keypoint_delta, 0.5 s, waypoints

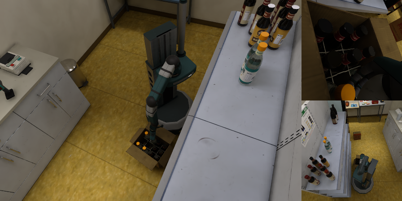R -166 1840 705, -17 95 28, -17 25 -95, 24, tips 15 28 124, 22 70 126, 4 63 124. Base. Camera 2104, -8 85 53, 100 10 0

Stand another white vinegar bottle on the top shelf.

R499387499497503486503496516t503530489i498471490m501493498 B500500500
